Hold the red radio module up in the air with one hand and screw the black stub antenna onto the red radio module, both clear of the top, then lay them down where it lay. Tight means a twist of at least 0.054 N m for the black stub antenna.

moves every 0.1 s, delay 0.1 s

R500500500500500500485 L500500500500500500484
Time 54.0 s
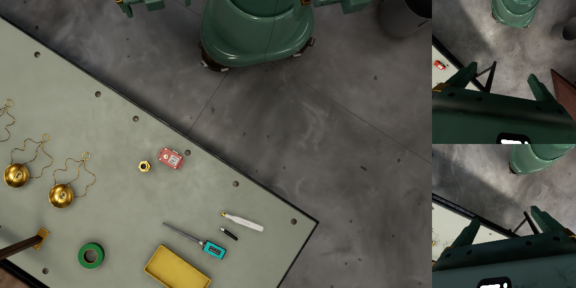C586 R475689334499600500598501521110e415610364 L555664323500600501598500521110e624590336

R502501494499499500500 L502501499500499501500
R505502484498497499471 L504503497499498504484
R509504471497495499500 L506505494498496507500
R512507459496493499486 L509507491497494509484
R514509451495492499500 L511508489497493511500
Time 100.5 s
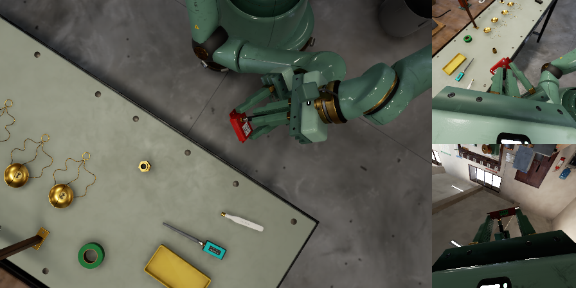C586 R517679272420473446542541419049e502725327 L522672275422562493520535592008e623657318

L501500500456535495500
L500500500455536495500
L500500500455536495500
L500499500455536495500
L500499500455536495500
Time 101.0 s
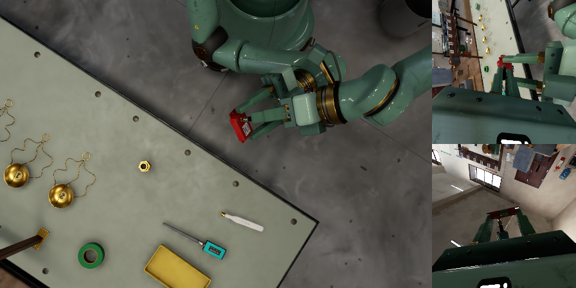C586 R517679272420473446541541419049e502725327 L522672275422562494562578512008e623656318

L500499500458533495500
L500499500473521497500
hold
L500499501498501500500
hold
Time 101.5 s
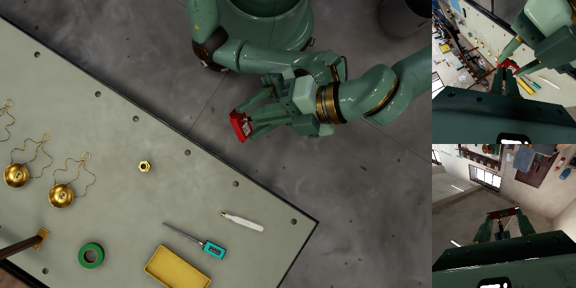C586 R517679272420473446541541419049e502725327 L522672275423563494558566452008e623656318

hold
L500500500500500500510
hold
hold
L500499501
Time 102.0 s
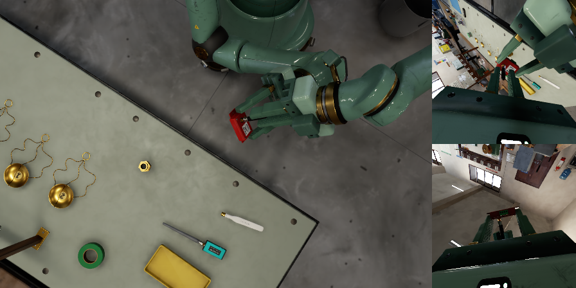C586 R517679272420473446541541419049e502725327 L522672275422563494558566452018e623656318

L500499501503497500500
L500499501518485502500
L500499501534472504500
L500499501542465505500
L500499501545464505500
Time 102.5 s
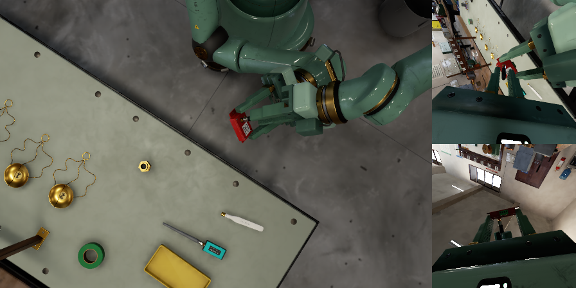C586 R517679272420473446541541419049e502725327 L523672275422563493563577493018e623656318

L500500501544464504500
L500500500545464504500
L499499501545463505500e499504499
L500499501544463505500
L500500501544464505500
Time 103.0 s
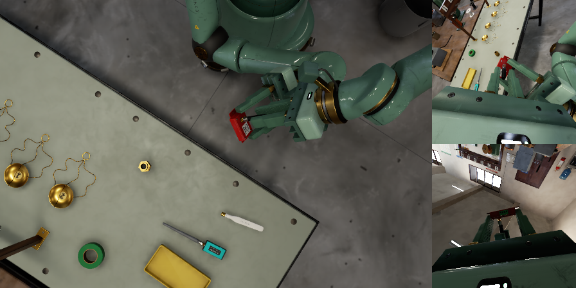C586 R517679272420473446541541419049e502725327 L522672275423563493531547583018e623656318

L500499501544464505500
L500500501544463505500
L500500500544464504500
L500500500544464504500
L499499501544464505500
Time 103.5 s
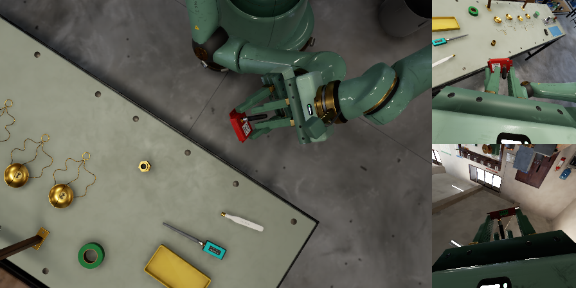C586 R517679272420473446541541419049e502725327 L523672275423563493468471590018e623657318

L500499501545463505500
L500499501545463505500
L500499501544464504500
L500500501544464504500
L500500501545463504500
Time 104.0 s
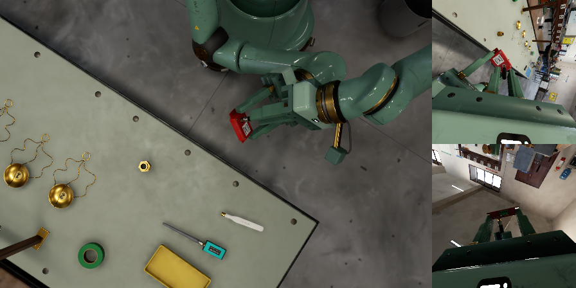C586 R517679272420473446541541419049e502725327 L523672275423563493436423508018e623657318

L500500501545463505500
L500499501544464505500
L500499500543464504500
L500499500544464504500
L499499501545463505500e498505500
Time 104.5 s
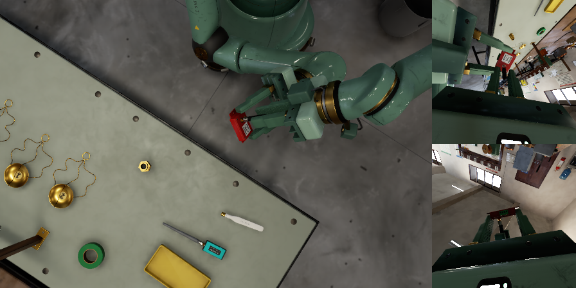C586 R517679272420473446541541419049e502725327 L523672275423564493468453418018e623657318

L500500501544463505500
L500500501544464505500
L500499501545464505500
L500499501542466504500
L500500501527478502500
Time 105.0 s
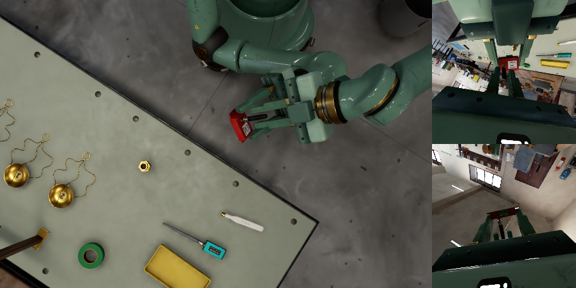C586 R517679272420473446541541419049e502725327 L523672275423563494531530410018e622659318

L500500501509492501500
hold
L500499500500500500482
hold
hold
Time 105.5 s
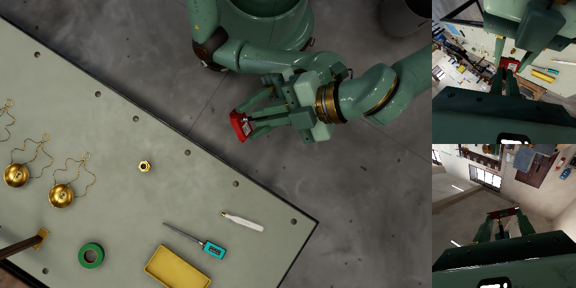C586 R517679272420473446541541419049e502725327 L523672275423563494542544421008e622659318

hold
L500499501497503500500
L500499501482515498500
L500500501465528497500
L500500500457535496500
L500500500456537495500
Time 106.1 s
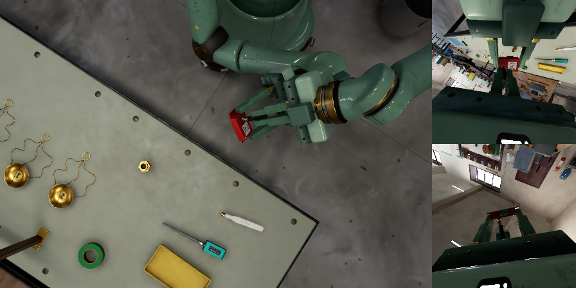C586 R517679272420474446541541419049e502725327 L523672275423563494525521405008e622659318

L499499501456536495500
L500499501455536495500
L500499501455536495500
L500499501455536495500
L500500501455536495500
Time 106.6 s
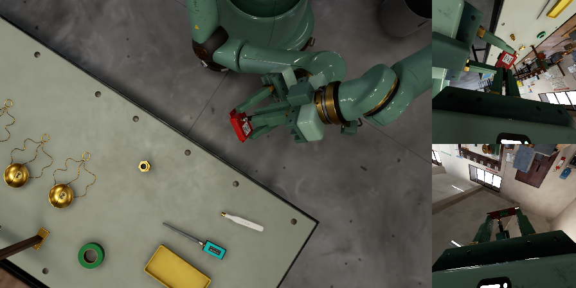C586 R517679272420473446542541419049e502725327 L523672275423563494462446425008e622658318

L500500501455537495500
L500500501456537495500
L499500501456536495500
L500500501455537495500
L500500501455536495500
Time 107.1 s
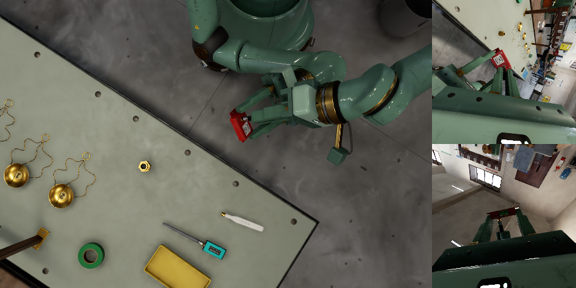C586 R517679272420473446541541419049e502725327 L522672275423564493437425519008e623657318

L500500501455536495500
L500500501456536495500
L500500501456537495500
L500500501456537495500
L500500501455537495500
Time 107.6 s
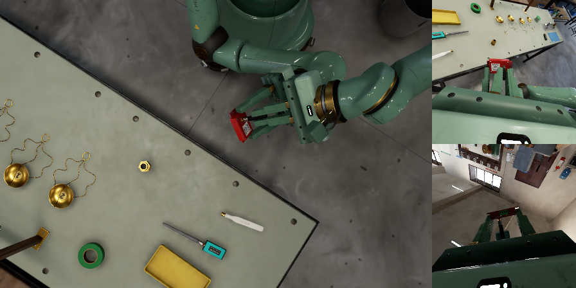C586 R517679272420473446542541419049e502725327 L522672275423563493474479594008e623657318

L500500500455536495500
L500500500455536495500
L500500500455536495500
L501500500455536495500
L501500500455536495500
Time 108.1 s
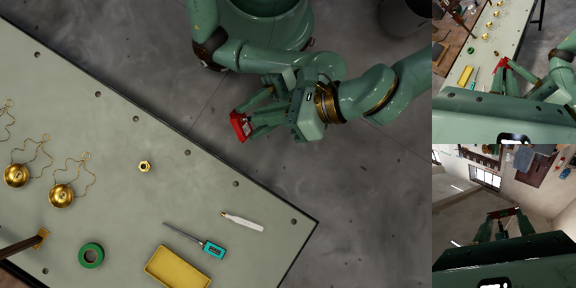C586 R517679272420473446542541419049e502725327 L522672275422562494537554575008e623657318

L500500500455536495500
L500500500455536495500
L500500500455536495500
L500499500458534496500
L500499500473521497500
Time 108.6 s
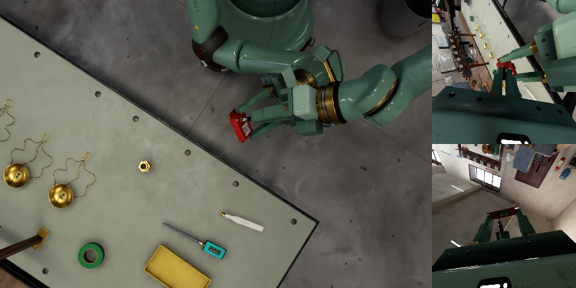C586 R517679272420473446541541419049e502725327 L522672275422563494563576481008e623656318

L500499500489508499500
hold
hold
L500499500500499500510
hold
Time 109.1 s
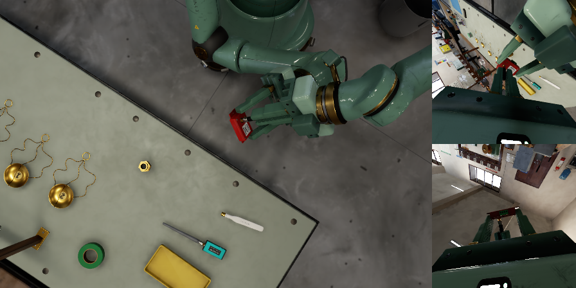C586 R517679272420473446541541419049e502725327 L522672275422563494557566452008e623656318

hold
hold
L500500501503498500500
L500500501518486502500
L499499501534472503500
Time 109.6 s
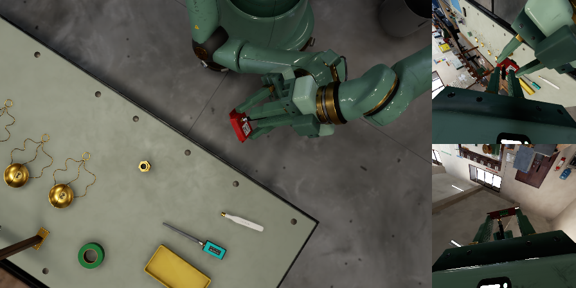C586 R517679272420473446541541419049e502725327 L522672275422563494558567454018e623656318

L499499501542465504500
L500499501544464505500
L500500501545463505500
L500500501545463505500
L500499501544464504500
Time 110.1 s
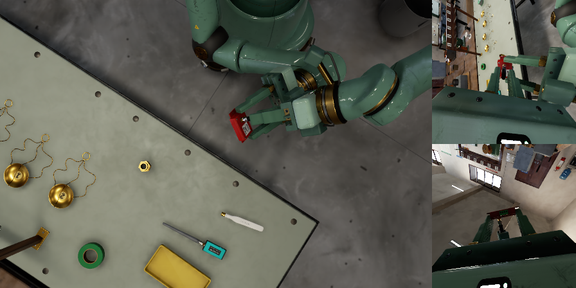C586 R517679272420473446541541419049e502725327 L522672275422563493554572543018e623656318

L500499501544464504500e499503500
L500499501544464505500
L500500500544463505500
L500500500544463505500
L500500501545463505500
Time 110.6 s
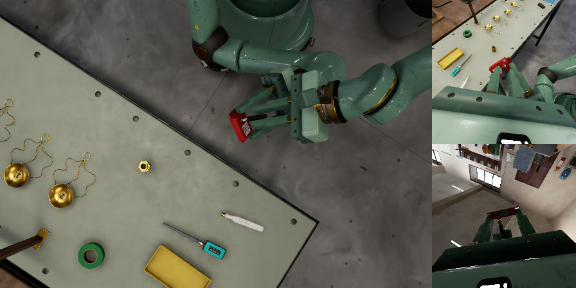C586 R517679272420473446541541419049e502725327 L522672275423563493500511599018e623657318

L500499501545463505500
L500499501544464504500
L499499501545463504500
L500500501544463505500
L500500501544464505500
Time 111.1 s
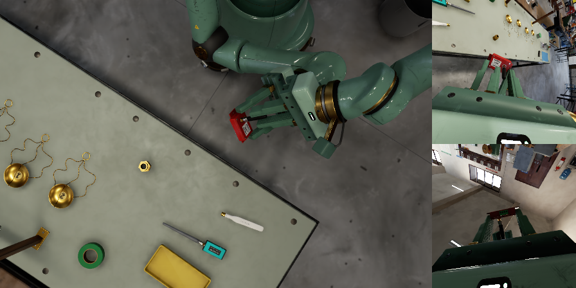C586 R517679272420473446541541419049e502725327 L522672275423563493444439556018e623657318

L500500501545464505500
L499499501545464504500
L500499500545463504500
L500499500544463505500
L500499501541466504500
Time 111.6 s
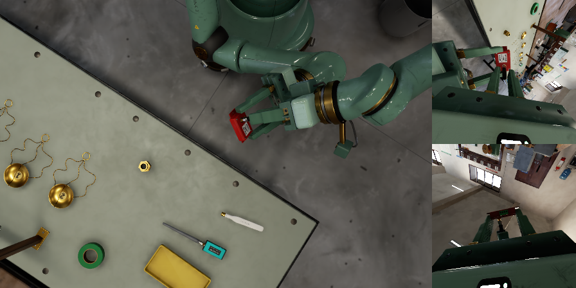C586 R517679272420473446541541419049e502725327 L522672275423564494444429457018e622657318

L500499501527478503500
L500499501510492501500
hold
L500500501500500500482
hold
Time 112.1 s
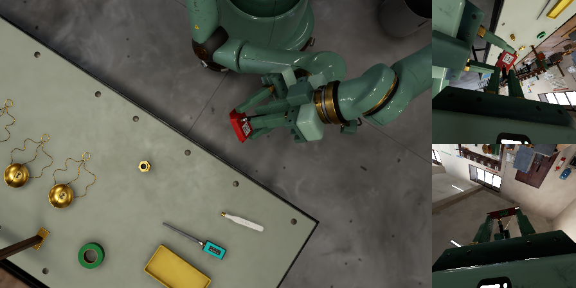C586 R517679272420473446541541419049e502725327 L522672275423563494468453418018e623658318

hold
hold
L500500500497503499500
L500499500482515498500
L500499501465528497500
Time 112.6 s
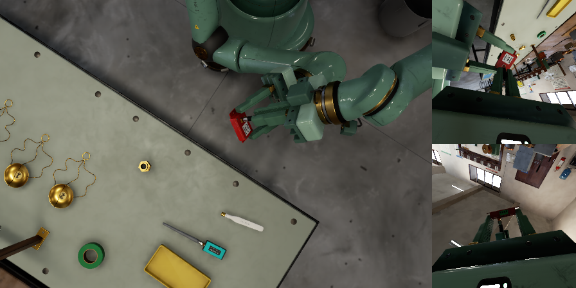C586 R517679272420473446541541419049e502725327 L522672275423564494464449421008e622658318

L500500501457534496500
L500500501456536495500
L500500500455537495500
L500500500455536495500
L500500500455536495500
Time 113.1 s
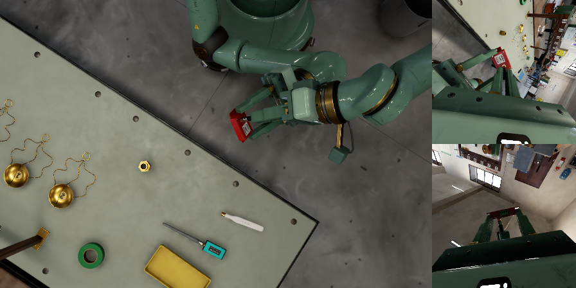C586 R517679272420474446541541419049e503725327 L522672275423563494436423509008e623657318

L500499501455536495500
L500500501456536495500
L500500501456536495500
L500500500455537495500
L500500500455536495500
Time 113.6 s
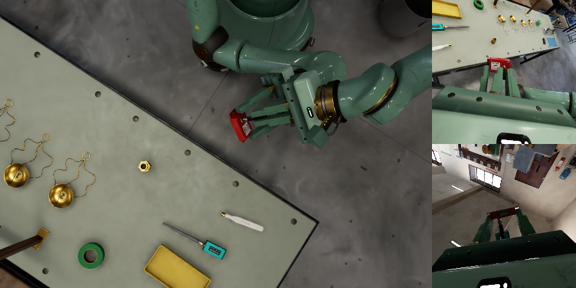C586 R517679272420474446541541419049e503725327 L522672275423563493468471590008e623657318

L500500500455536495500
L500500501455536495500
L500500501455536495500
L500500500455536495500
L500499500455536495500
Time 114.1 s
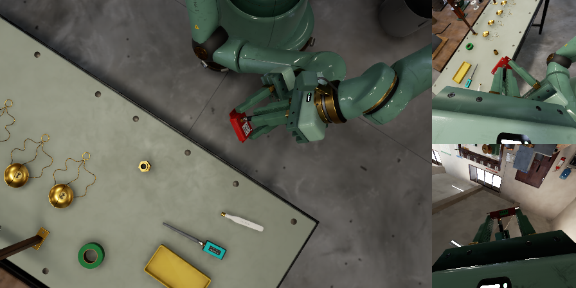C586 R517679272420473446541541419049e502725327 L522672275422563493531548582008e624657318

L499499501455537495500
L499499501455537495500
L500500501456536495500
L500500501456536495500
L500500501458534495500
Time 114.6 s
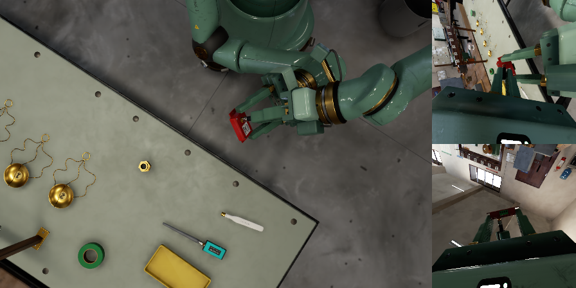C586 R517679272420473446541541419049e502725327 L522672275422563493563577491008e623656318

L500499501473522497500
hold
hold
hold
L500500501500500500514
hold
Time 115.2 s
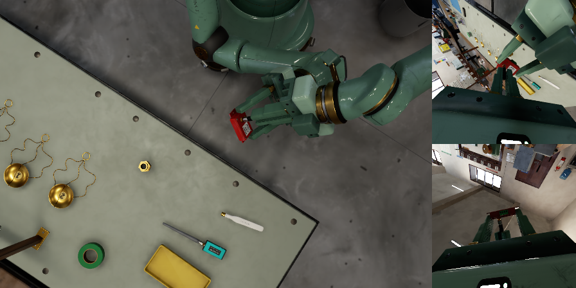C586 R517679272420473446541541419049e503725327 L522672275422563493558566453008e623656318

hold
L499499500
L502497501500500500506
L507493502
L512488503499500500515
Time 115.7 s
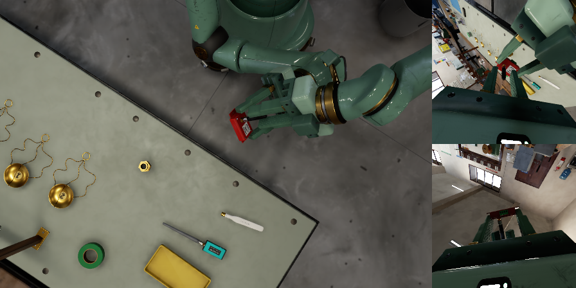C586 R517679272420473446541541419049e502725327 L522672275422563494558566453028e623656318

L515485504
R496502500500499498500 L509486508500500500522
R490508497501498494500 L498488512
R483517494503497490500 L490492513
R475524492505495486500 L488494512
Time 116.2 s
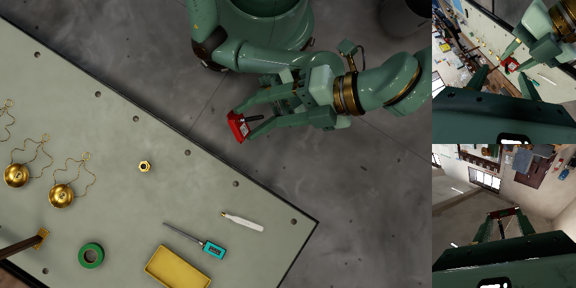C586 R515680271420477445544540420049e502726328 L527666278422563493558566452065e628653319

R471529490505493483500 L492497508
R470530490505493482500 L496498504
R471530490506493482500
R471530490506493482500
R471530490506493482500
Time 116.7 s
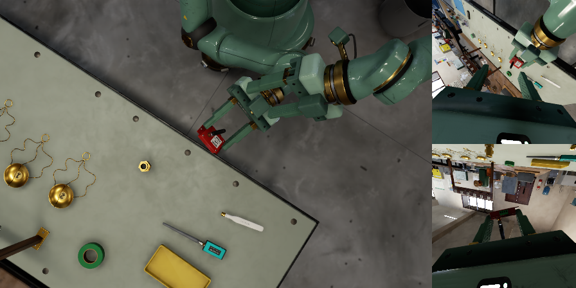C586 R501694266424505435563531429049e494731337 L524664281423563493558566452065e627651319

R471530490505494482500e478506515
R472530491505494483500e476504514
R472530491506493483500
R472529491506493483500
R473529492505494482500
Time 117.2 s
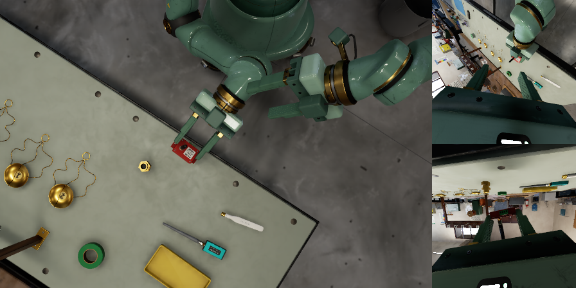C586 R486710260439533428579515440049e483734345 L524664281422563493558566452065e627652319

R478528494504495485500
R485528496503496490500e478499513
R492526498e481498511
R497521500
R500515501500500499500
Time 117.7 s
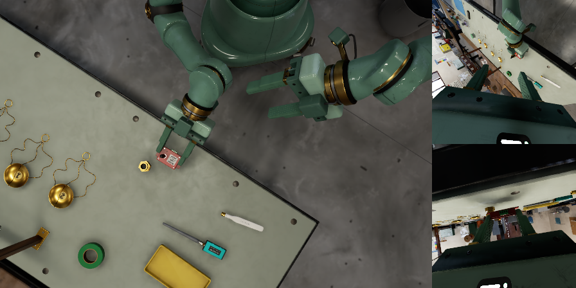C586 R476725257454549426585501448049e472734353 L523664281422563493558566452065e627652319

R500508501
R500504501
hold
R500503501
hold
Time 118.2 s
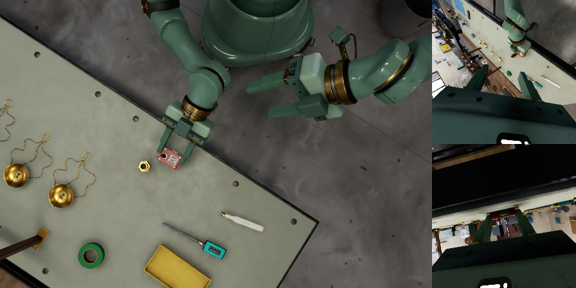C586 R476729257455549425585499448049e470734355 L524664281422563493558566452065e627652319

hold
R500503501502500500522
hold
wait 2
R501497502
R503493505
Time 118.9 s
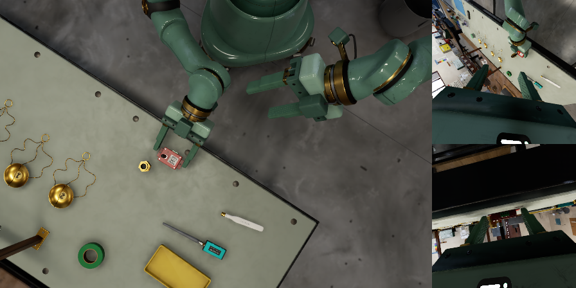C586 R476730257455550426585500448071e471734355 L523664281422563493558566452065e627652319

R506488509500500500503
R509483514
R515479516500500500508
R522475516e525504495
R528473515500500500508e531503492
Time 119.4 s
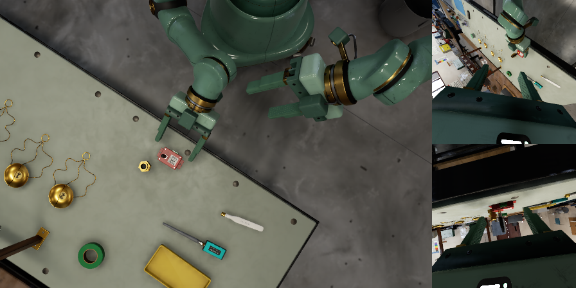C586 R480723263455550426585500448082e476736356 L523664281423563493558566452065e627652319

R532472515e537502490
R530475514e537501491
R523480511e530500493
R515487507499500501500e520500496
R507494503e509500498
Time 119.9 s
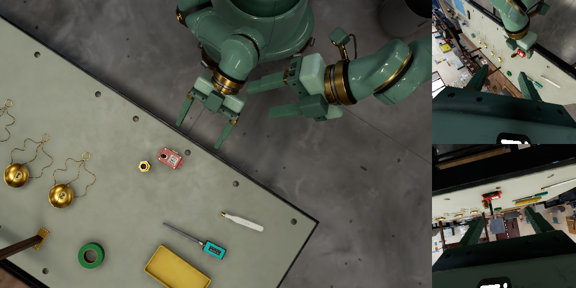C586 R494711270455550426585500448090e493736352 L524664281422563493558566452065e627652319

Re502500499
hold
hold
hold
hold
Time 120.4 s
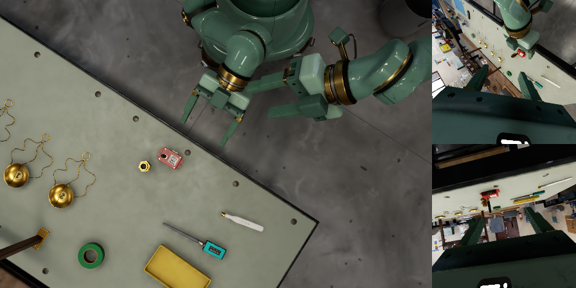C586 R496710270455549426585500448090e496737351 L524664281422563493558566452065e627652319

hold
hold
hold
hold
hold
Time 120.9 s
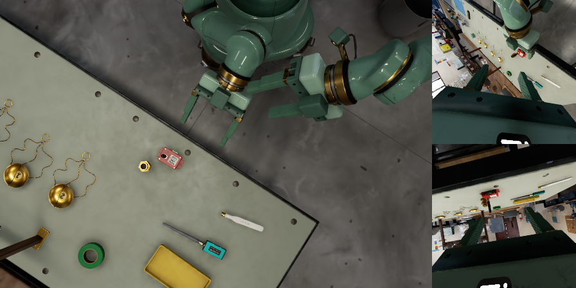C586 R496710270455549426585500448090e495737351 L524664281422563493558566452065e627652319

done
